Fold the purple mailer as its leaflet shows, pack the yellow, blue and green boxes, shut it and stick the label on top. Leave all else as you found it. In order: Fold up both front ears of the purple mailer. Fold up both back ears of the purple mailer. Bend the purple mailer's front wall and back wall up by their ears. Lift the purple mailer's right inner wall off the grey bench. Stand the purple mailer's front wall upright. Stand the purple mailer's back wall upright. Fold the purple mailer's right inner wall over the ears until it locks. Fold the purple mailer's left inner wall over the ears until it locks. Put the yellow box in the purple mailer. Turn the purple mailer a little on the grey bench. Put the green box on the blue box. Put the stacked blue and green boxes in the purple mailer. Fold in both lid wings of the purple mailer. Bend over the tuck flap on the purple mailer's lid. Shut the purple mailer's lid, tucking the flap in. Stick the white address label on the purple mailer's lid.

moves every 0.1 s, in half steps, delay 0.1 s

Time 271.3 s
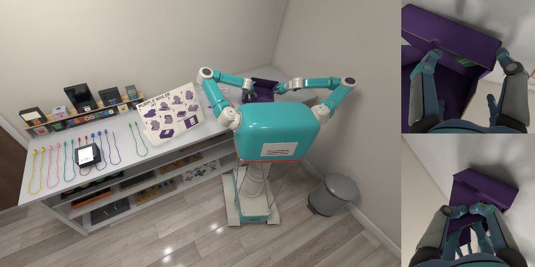C546 R643706568466568564425521437005t500490622i511500621m500508623r493500623e733664520 L593706566532569565446570454126t500571623i569500624m500414616r430500624e506653525

Rt499511494i491503495m497480486r524503482 Lm500496497
Rt499511494i492504495m496480486r524503482 Lm500501501
Rt499511494i492504495m496480486r524503482 Lm500504503
Rt499511494i492504495m496480486r524503482 Lm500507505
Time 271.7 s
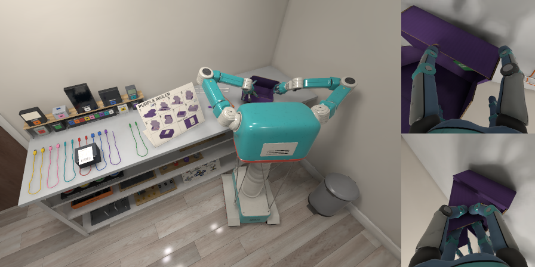C546 R643706568465568564425521438005t500489622i510500621m500508624r493500623e733664520 L593706566532569565445570454126t500573623i573500623m500409613r427500623e506653525

Rt499511494i492504496m496480486r524503482 L500498500500500500500m500510506
R505504497t499511494i492504496m496480486r524503482 L497498499500506504500m500511506
R508504498t499511495i492504496m496480486r524503482 L495498498502512508500m500511505
R508502498t499510495i492504496m496480486r524503482 L493496499503514510500m500508504
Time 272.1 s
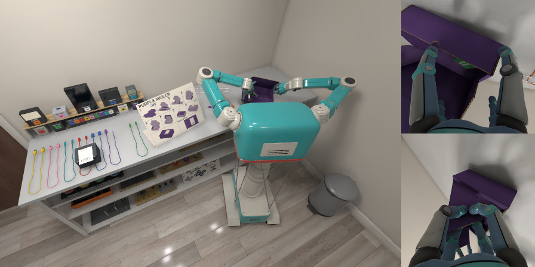C546 R643706568465568564425521437005t500490622i511500621m500507624r493500623e733665520 L593706567533569565444569455126t500573623i573500623m500418619r427500623e505653525

R508502498t499510495i492504497m496480487r524503482 L492496497504516512500m500506502
R506502499t499510494i492504496m496480486r524503481 L494496492498514510500
Rt499510494i492504496m496480486r524503481 L496496484492510506500
R504502500t499510495i492504496m496480486r524503481 L497496477487504502500
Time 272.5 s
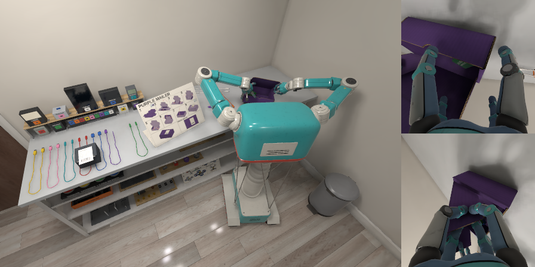C546 R644706568465568564426521437004t500490622i511500621m500507623r493500623e734664518 L591705566534570562434565463126t500573623i573500623m500427623r427500623e503651523

Rt499510495i493504497m496480486r524503482 L498498470484502499500
Rt499509495i493504497m496480486r524503482 L496496466481502498500
Rt499509495i493505497m496480486r524503482 L489494465478502496500
Rt499509495i493505497m495480486r524503482 L472492472478504496500
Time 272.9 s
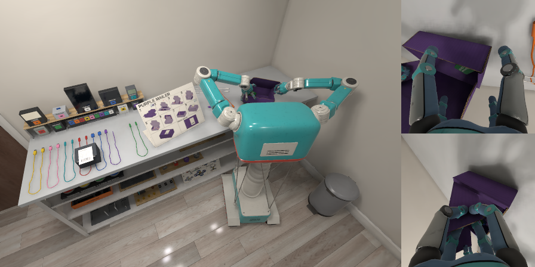C546 R644706568465568564426521437004t500490622i511500621m500507623r493500623e734664518 L591705560536577553433560457126t500573623i573500623m500428623r427500623e501649521

Rt499509495i493505497m495480486r524503481 L453490479479504495500e452496462
Rt499509495i493505497m495480486r524503481 L444488483483506497500
Rt499509495i493505497m495480486r524503481 L446486487487512502500
Rt499509495i494505497m495480486r524503481 L460482496497528513500
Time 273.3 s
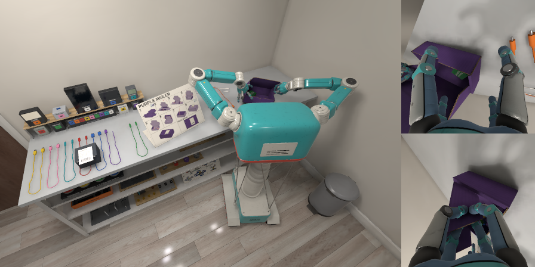C546 R644706568465568564426521437004t500490622i511500621m500507623r493500623e734665518 L582704554540583539433555450126t500573623i573500623m500428623r427500623e492648514

Rt499509495i494505498m495480486r524503482 L473476505509544522500
Rt499509495i494505498m495480486r524503482 L483474506516554528500
Rt499509495i494505498m495480486r524503482 L486474507520558530500
Rt499509495i494505498m495480486r524503482 L487474509520560530500
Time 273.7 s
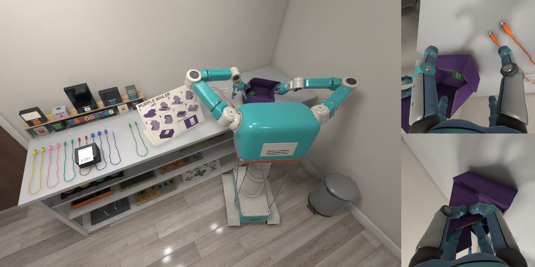C546 R645706568465569564426521437004t500490622i511500621m500507623r493500623e734665518 L575700554538587531414546475126t500573623i573500623m500428623r427500623e488648510

Rt499509495i494505498m495480486r524503482 L487472509520560530500e507488501
Rt499509496i494505498m495480486r524503482 L486472507520558530500e506486499
Rt499509496i494505498m495480486r524503482 L486472507520558530500e507490501
Rt499509496i494505498m495480486r524503482 L486474507520560530500e507492501
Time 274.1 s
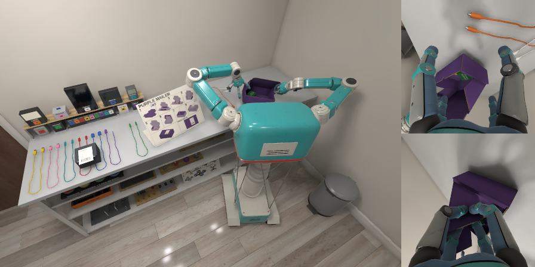C546 R645706568465569564426521437004t500490622i511500621m500507623r493500623e734664518 L571694556530590530406524522126t500573623i573500623m500428623r427500623e489646510

Rt498509495i494505498m495480486r524503482 L487472509522558529500e506490499
Rt498509495i494505498m495480486r524503482 L496474511521552532500
Rt498509495i494505498m495479486r524503482 L510474515522542534500
Rt498509495i494505498m495479485r524503482 L539476523523520536500
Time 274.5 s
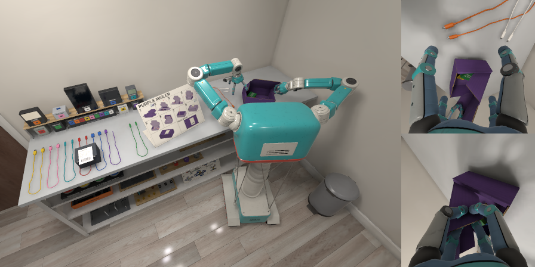C546 R644706568465569564426521436003t500490623i511500621m500507623r493500623e734664518 L568689559522592533421496562126t500573623i573500623m500428623r427500623e491644511

Rt498508495i494505498m494480486r524503482 L562478529523498536500
Rt498508495i494505498m494480486r524503482 L551484521517492525500
Rt498508495i494505498m494480486r524503482 L522492509508496512500
Rt498508496i494505498m494480486r524503482
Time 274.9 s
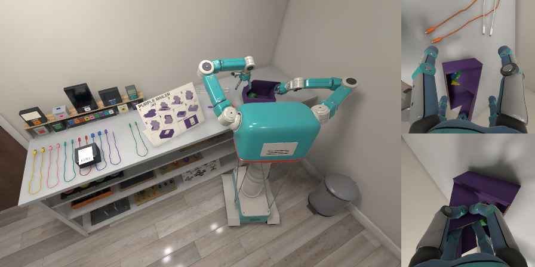C546 R645706568465568564426521436003t500490622i511500621m500507623r493500623e734664518 L578685564501589546429468563126t500573623i573500623m500428623r427500623e508638518

Rt498508496i494505498m494480486r524503482 L500498500
Rt498508496i495505498m494480486r524503482
Rt498508496i495505498m494480486r524503482
Rt498508496i495505498m494480486r524503482 L504498498
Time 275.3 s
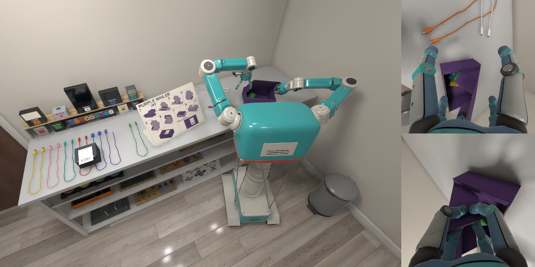C546 R645706568465568564426521436003t500490622i511500621m500507623r493500623e734664518 L578685565500589546430467563126t500573623i573500623m500428623r427500623e509637519

R503500501499498498500t498508496i495505498m494480486r524503482 L526498498502500499500
R503500501498496496500t498508496i495505498m494480486r524503482 L554498500503500501500e547490514
R504502500498494496500t498508495i495505498m494480485r524503482 L580498502503502501500e573488521
R504502500497494495500t498508495i495505498m494479485r524503482 L599500501503502501500e590494524
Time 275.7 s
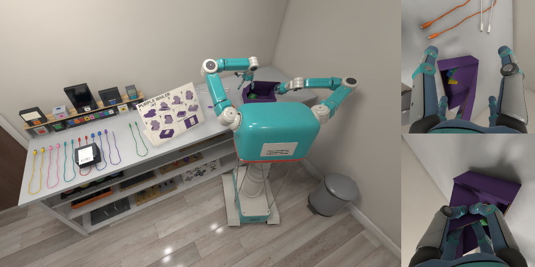C546 R644706568465569563427522435003t500490622i512500621m500507623r493500623e734664518 L584685565500588547430467563126t500573623i573500623m500428623r427500623e514636520

R503502501498494492500t498508495i495505498m494480486r524503482 L606502500e598498520
R502502499498492492500t498508496i495505498m494480486r524503482 L601504500502502499500
Rt498508496i495505498m494480486r524503482 L577510501495502498500
R503500501497498499500t498508496i495505499m494480486r524503482 L550522502484502499500
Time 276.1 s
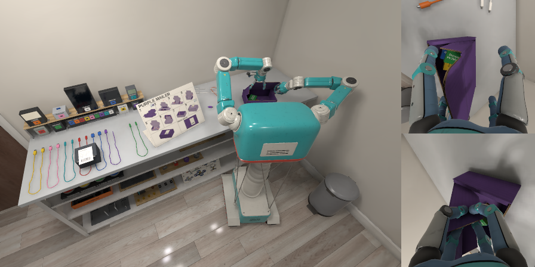C546 R644706568465571561432526431003t500490622i511500621m500507623r493500623e734663518 L606686565501588548431466563126t500573623i573500623m500428623r427500623e535636525

R503500501497498499500t498508496i495505498m494480486r524503482 L527530504478502500500
Rt498508496i495505498m494480486r524503482 L516532505476500501500
Rt498508496i495505498m494480486r524503482 L510530502478500500500
Rt498508496i495505498m494480486r524503482 L506526499479500499500
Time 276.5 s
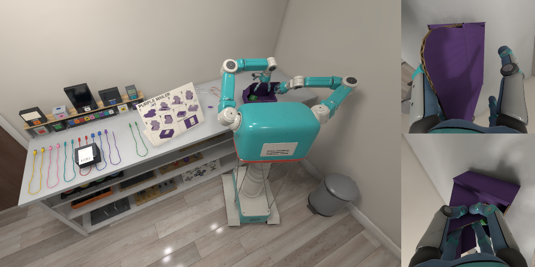C546 R645706568465572560434527430003t500490622i512500621m500507623r493500623e734663518 L614692566501594534431475568126t500573623i573500623m500428623r427500623e544642528

Rt498508496i494505498m494480486r524503482 L502520499484500499500
Rt498509496i494505498m494480486r524503482 L502514499491500500500
Rt498509496i494505498m494480486r524503482 L502510499496500500500
Rt498509496i494505498m494480486r524503482 L500506500
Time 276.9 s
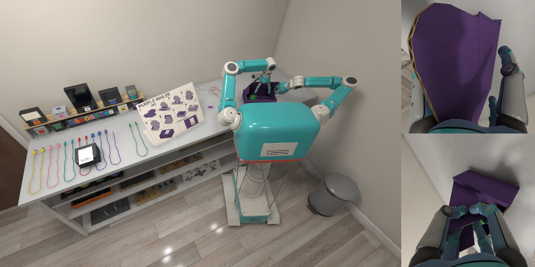C546 R645706568465572560434527430004t500490622i512500621m500507623r493500623e734663518 L615697565501597523431484570126t500573623i573500623m500428623r427500623e546646530

Rt498509495i494505498m494480486r524503482
Rt498509495i494505498m494480486r524503482
Rt498509495i494505498m494480486r524503482
Rt498509495i494505498m494480486r524503482
Rt499507496i495503498m497483489r520502486 Li500500499
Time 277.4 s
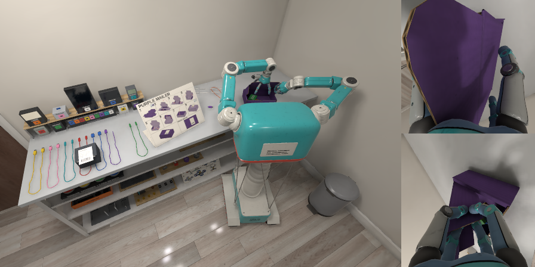C546 R645706568465572560434527430004t500490623i512500621m500507623r493500623e734663518 L615697565501597523431484570126t500573623i573500623m500428623r427500623e546647531

Rt500503499i498502500m498493497r508501496
Rt500499500i501500500m500501500r499500500
Rt500498500i502500500m500502500r498500500
R500500500t500497500i504500500m500503499r497500499
Rt500496500i505500500m500504499r496500499
Rt500488500i514500501m500515499r485500499
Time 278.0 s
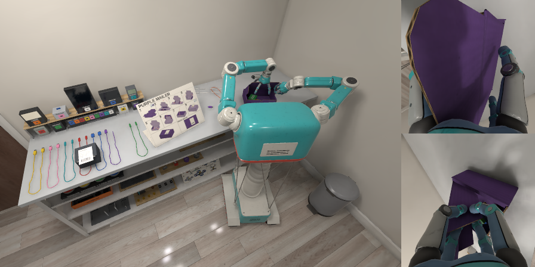C546 R645706568465572560434526430008t500488623i513500621m500509624r491500623e734663518 L615698565501597522431485571126t500573623i572500622m500428623r427500623e545647531

Rt500485499i515500501m500515500r481500499
Rt500489500i509500501r483500500 Li500500501
Rt500496500i502500501r487500500 L499498498
Rt500501501r492500501
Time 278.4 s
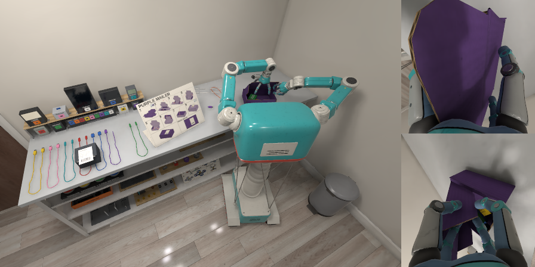C546 R645707568465572560434526430035t500474622i526500622m500522623r476500622e734663518 L615698566501597522431485571126t500573623i573500622m500428623r427500623e546647531

Rm500501500
Rr498500501
hold
R501496497r501500501
R501498488499500498500r502500501
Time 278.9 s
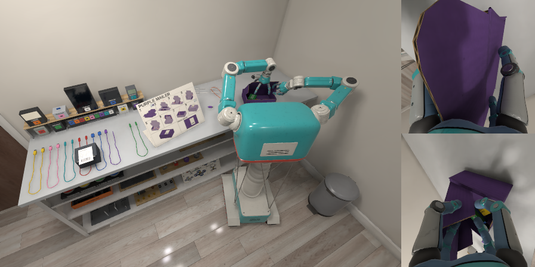C546 R645706568465572560434526430036t500475623i525500623m500525623r470500623e734663518 L615698565501598522431485571126t500573623i573500623m500428623r427500623e546647531

R501498479496500497500r503500501
R499500471493500499500r504500500
R500500464490500498500r504500499
R505498462485498501500
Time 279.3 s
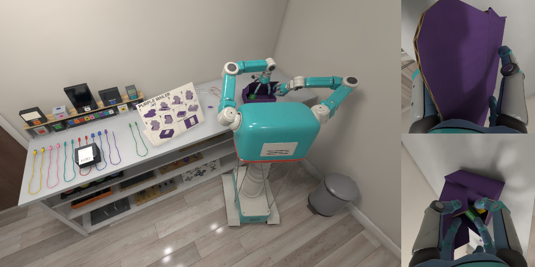C546 R645707564465575557434524429036t500475623i525500623m500525623r473500624e734663518 L615698565501597522431484571126t500573623i573500623m500428623r427500623e546647531

R511496463481496503500
R528494470480496505500
R546492477479498506500
R558492486476498505500
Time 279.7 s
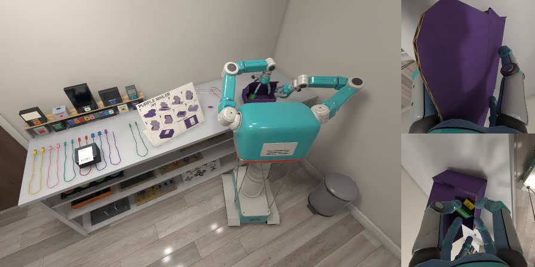C546 R649706556462581545435512425036t500475623i525500623m500525623r475500623e738661513 L615698565501597522431484571126t500573623i573500623m500428623r427500623e546647531

R558494495475496508500
R554506518464496518500
R545518540454496528500
R528526546455496530500 Lr501500500
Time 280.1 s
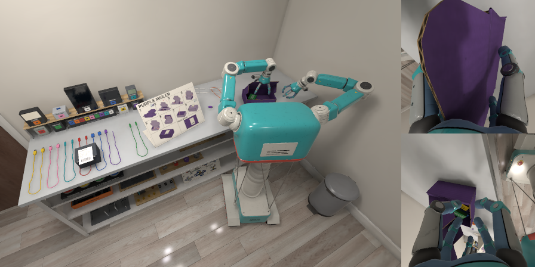C546 R661707558452584524437486423036t500475623i525500623m500525623r475500623e744661501 L615698565501597522431484570126t500573623i573500623m500428623r427500623e546647531

R506528539463496525500
R487526522478496514500e483518538
R472522507491498505500e487510527
R477510498
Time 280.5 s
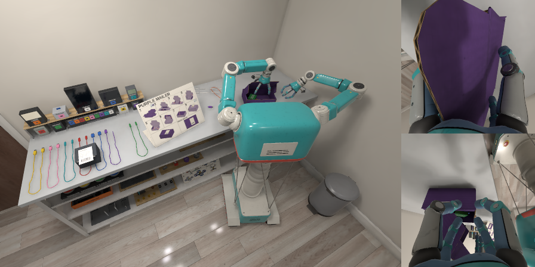C546 R661713565439579503444459428036t500475623i525500623m500525623r475500623e742667508 L615698566501597522431484570126t500573623i573500623m500428623r427500623e545647531

hold
hold
hold
R483502506500498500500
R469506514500496500500
